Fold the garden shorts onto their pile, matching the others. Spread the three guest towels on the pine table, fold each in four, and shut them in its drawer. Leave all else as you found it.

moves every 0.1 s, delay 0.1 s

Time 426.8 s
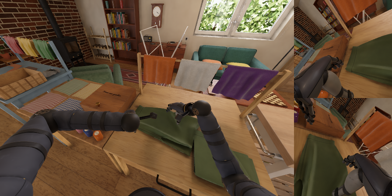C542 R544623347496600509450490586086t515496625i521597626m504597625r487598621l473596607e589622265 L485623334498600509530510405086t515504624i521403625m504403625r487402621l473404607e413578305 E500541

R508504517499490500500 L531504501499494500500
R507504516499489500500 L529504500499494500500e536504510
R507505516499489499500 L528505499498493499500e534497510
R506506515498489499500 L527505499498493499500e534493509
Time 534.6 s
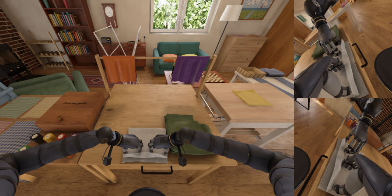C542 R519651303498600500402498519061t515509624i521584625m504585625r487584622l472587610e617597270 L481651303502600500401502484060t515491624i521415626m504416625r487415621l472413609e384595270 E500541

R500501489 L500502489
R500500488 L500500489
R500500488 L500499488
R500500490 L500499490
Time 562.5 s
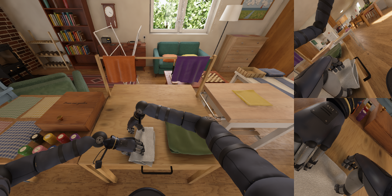C542 R486650336529596500404529502058t515510624i521583625m504584625r487584622l472586609e567592304 L486650301534594499406534501063t514494624i521417626m504417625r487416622l472414609e381596264 E500541

R497499500500500508500 L497498499500501508500
R498498500500500508500 L498497500500500508500t500498500
R499497500500500507500 L500498500500500507500
R500498500500500507500 L501498500500500507500
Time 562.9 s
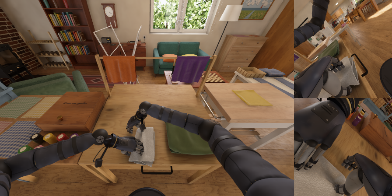C542 R484649336518598500402518502058t515510624i521583625m504584625r487584622l472586609e570595302 L484650301523597499403523501059t515490624i521417626m504417625r487416622l472414609e382594267 E500541

R501499500500500507500 L500497500500500507500
R501498500500500507500 L500497500500500507500
R501497499500500508500 L501497500500500507500
R501497499500500508500 L501497499500500507500
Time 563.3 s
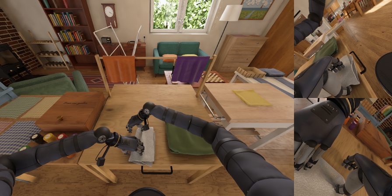C542 R484649336507600500400507502058t515510624i521583625m504584625r487584622l472586609e575597300 L484649301513599499401513501058t515490624i521417626m504417625r487416622l472414609e384594270 E500541

R500497500500500507500 L501497500500500508500
R501499500500500505500 L501498500500500506500
R501499500500500503500
R500499500e502498501 L500500500500500501500
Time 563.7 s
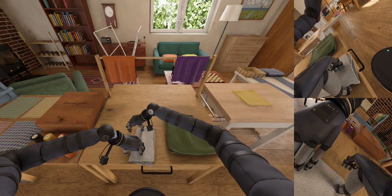C542 R484648336498600500400498502058t515510624i521583625m504584625r487584622l472586609e578599298 L484648301503600500400503501058t515490624i521417626m504417625r487416622l472414609e385594273 E500541

hold
hold
hold
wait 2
R503497500t500503500i500497500m500497500r500497500l500498500 L502498500500501500500t500497500i500503500m500503500r500503500l500503500
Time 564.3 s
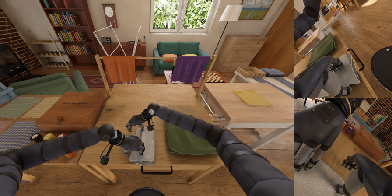C542 R484648336497600500400497502058t515510624i521583625m504584625r487584622l472586609e578598298 L484648301503600500400503501058t515490624i521417626m504417625r487416622l472414609e386594274 E500541

R507494499500501500500t500505500m500499500r500494500l500494500 L504497500500502500500t500493500m500502500
R512493498500503500500t501514499i500493500m500497500 L507497500500503500500t500497500m500502500
R514493498500503500500t500503500i500498500m500499500 L510497500500503500500t500491499i500504499m500503499
R516495497500504500500t500497500i500500501m500498500r500502500l500502500 L511498501500503500500t500501500i500501500m500501500
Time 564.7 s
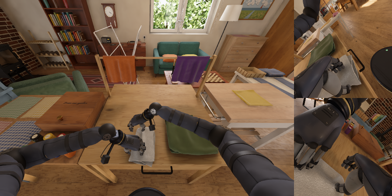C542 R488645335498600500400498505046t516519624i521579625m504581625r487578622l472580610e583597297 L486646301503600499400503505051t515485624i521419626m504419625r487419622l472417609e388595276 E500541

R517499497500504500500m500499500 L511500501500504500500t500502500
R518504496500504500500 L512502500500505500500
R518507496500505500500t500499500 L512504500500505500500i500499500
R514508497499505500500 L509506500501505500500
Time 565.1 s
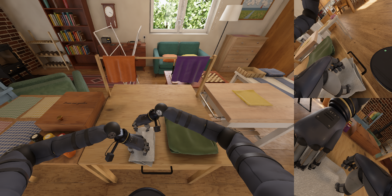C542 R496645334497600501401497511052t515513624i521580626m504580625r487581622l472582610e591598293 L491647301502600499401503511051t515486624i521420626m504420625r487419622l472417609e393597280 E500541

R508508498500504500500 L506506500501504500500
R503509499 L502506500
R500509499 L500507500e501500501
R500509500 L500508500
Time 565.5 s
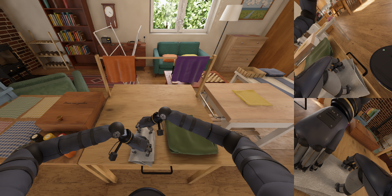C542 R499649333497600501401497516052t515513624i521580626m504580625r487581622l472582610e592600291 L493650301502600500401502516051t515486624i521420625m504420625r487419622l472417609e395598281 E500541

R500509500 L500507500
R500507500 L500506500
R500506500i500500499 L500505500
R500506500r500500499 L500504500
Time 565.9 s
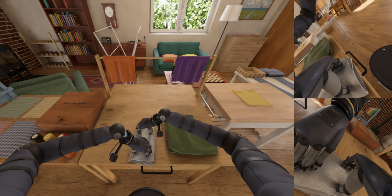C542 R499652333497600501401497516052t515513624i521580626m504580625r487581622l472582610e592601291 L493652301503600500401503516052t515487624i521420625m504420625r487419622l472417609e395599281 E500541

Ri500501499 L500504500499500500500
Rm500501501 Lm500499500
Ri501501500 Lr501500500
R501504500 L500503500
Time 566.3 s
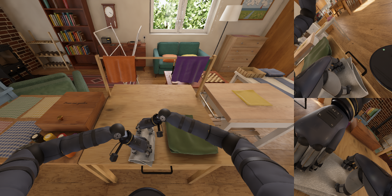C541 R498652334497600501401497516052t515513624i521580625m504580625r487581621l472582610e592601291 L493652301503600500401503516052t515487624i521420625m504420625r487419622l472417609e395599281 E500541

R503504501t499501500 L503503501
R506504502499499500500i500501501r501501501 L507503502500499500500t500500501
R511504503499497500500i500501501m499501501 L512503504500497500500t500499501i501499500
R515504505499497499500 L516503505499497500500m500498501r500500499
R516505506499497499500m499500500r500499500 L518503505499497500500
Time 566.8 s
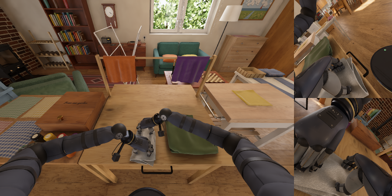C541 R501652334497600501401497513052t515515624i521582626m504582626r488582622l472582610e594600291 L497652302503600500401503513053t515488625i521421625m504420625r488419622l472417609e399600283 E500541

R515505506500497500500t499498501i500499500r500498500 L518503505500497500500t500497500i500498500
R515504505500497500500t499497501i500498500m500499500 L518504505500497500500
R515504505499497499500m500498500 L518504505500497500500t499497499i500498500r500500501
R516505506499497499500t500496500r500498500 L517503505500497500500t499497499m499497500
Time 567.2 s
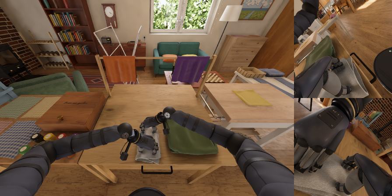C541 R506652336496600501400496509051t515516625i521582626m504582626r488582622l472582610e596599290 L504652304503600500400503509053t515488625i521420625m504420625r488419621l472417609e404602285 E500541

R516505506499497499500t500496500 L517503505500497500500t499497499i500498500
R515504505499497499500i500498500 L518503505500496500500
R515505505500497499500t499496500r499498499e506495500 L518503505500497500500t500497500
R513505505t499496500m500499500 L514503505500498500500i500498501m500498501r499500500
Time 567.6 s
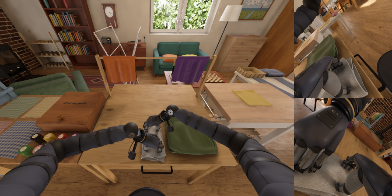C541 R512652338497600500400497504051t515514625i521581626m504581626r488581622l472582610e598597290 L512652306503600500400503504052t515487624i521419625m504419625r488419622l472417609e412605288 E500541

R511504504499499500500m500499499 L510503504500498500500
R507505502499499500500i499499499 L506503502
Li500499500
Rr500500501
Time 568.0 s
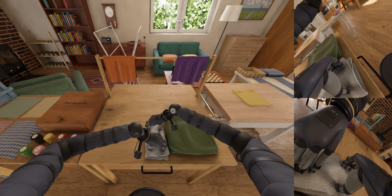C542 R515652339497600501400497502052t515513625i521580625m504580625r487580621l472582610e599596289 L516652307503600500400503502052t515486624i521419626m504419625r487419622l472417609e414606289 E500541

Lr500500499
R502503501m500500501 L500503501m500499501
R503499501500501499500r501501500 L500500501i500500499m500500501
R504493500500502499500i501500501 L500497501t500499501m500499500
R506485499499503500500t500498499 L498493501m500500499r500500501
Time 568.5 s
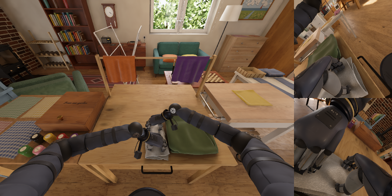C542 R515651339498600501400498503053t515512625i520580625m504580625r488581622l472582610e600596289 L515651307503600500400503502052t515486624i521419625m504419626r487419621l472417609e414605289 E500541

R508479499499505500500 L496490500
R509477498500505500500t501501500 L495491500i500501501
R512479497500505500500t501502501 L494493500t500501499
R518482492500505500500 L490495499m500501500
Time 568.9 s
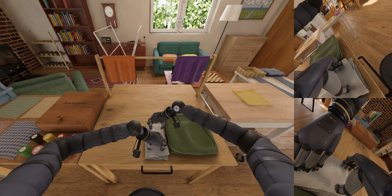C542 R519642338498600500400498510054t515511624i521580626m504580625r488581622l472582610e606592287 L514648307503600500400503502051t515485625i521419625m504419625r487419622l472417609e411604289 E500541

R525484487500505500500t500502500 L485497499
R529486481500505500500 L481499499t500501500
R529487476500505500500 L479499499
R523490474500505500500 L482499499
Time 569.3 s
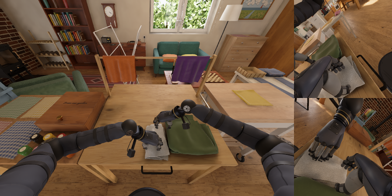C542 R530635331498600501402498517051t515513624i521580626m504580625r488581622l472582610e618587277 L506647306503600500400503502051t515486624i521420626m504420625r487419622l472417609e404601286 E500541

R514495474499505501500 L487499499
R505499474500505502500 L491500500
R500501473500505502500 L494501500
R497503470500505502500 L496501499
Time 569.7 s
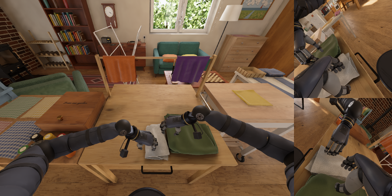C542 R535633320496600502403495525051t515514624i521580626m504580625r488581622l472582610e625584267 L501646306503600500400503502052t515487624i521420626m504420625r487419622l472417609e400600284 E500541

R495505468501505503500 L497501499
R494507465501505503500e510496481 L497501499
R493509465500504502500 L498502499
R493508470500503502500
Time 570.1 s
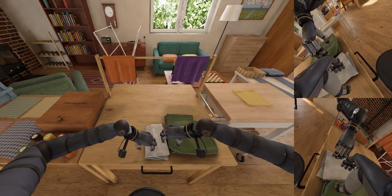C542 R533636305492600503406492533051t515514624i521580626m504580625r488581622l472582610e630583259 L500647306503600500400503502052t515487624i521420626m504420625r487419622l472417609e399600284 E500541

R494507478500503502500 L499502500
R497504489
hold
R500500500
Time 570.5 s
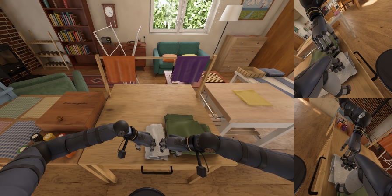C542 R531638297490599504407490536051t515514624i521580626m504580625r488581622l472582610e630584256 L499647306503600500400503502052t515487624i521420626m504420625r487419622l472417609e399600283 E500541

hold
Ri500501500
Rt516506501i500510499m500505501r499501500
Rt542529493i501527496m500518502r499511500l499504499
Rt553552477i504549483m500544497r497533497l495513496
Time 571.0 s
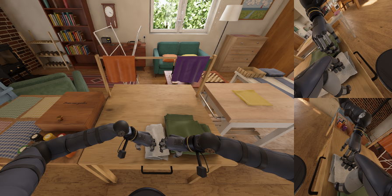C542 R531638297490599503407490536053t524516625i521585625m504583626r488582622l472582610e630584256 L499647306503600500400503502052t515487624i521420626m504420625r487419622l472417609e399600283 E500541

Rt537568460i505548477m500557484r496551485l491530486
Rt504565455m501548480r496546480l490531482
Rt486543470r498526484l493525482
Rt489518487i501506495r499510492l497509492 Lm501496500
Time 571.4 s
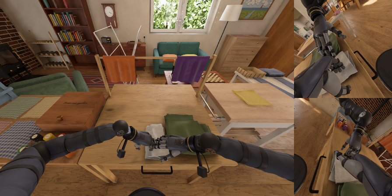C542 R532639297491600503407491536019t566597578i526635606m504627623r483637605l462617592e631584256 L498647307503600500400503501049t515487624i521421626m503425625r487419622l472417609e398600283 E500541

Rt498499502i497496504m501515489r499505496l499503496 Li500498499m501493500
Rt497486510i493466520m500477504r500481512l500494505 Lm501492500
Rt487472513i490436523m501432488r504428513l505459515 Lm501491500
Rt474461507i495423513m502421458r507403480l514426497 Lm501493500
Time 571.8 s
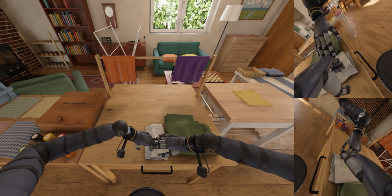C542 R531638297490599503407490536000t556588586i518605624m504600626r484614617l462608597e631584256 L499647306504600500400504501053t515487624i521419625m504418625r487419622l472417609e399600283 E500541

Rt467458495i499443500m502443453r507425453l515430470 Lm500499500
Rt476472493i501472496m502481468r504469453l505461459 Li500501500m500503500
Rt486482496m501497490l504489473
Rt494493498i500497499m500499494r500500492l504499492
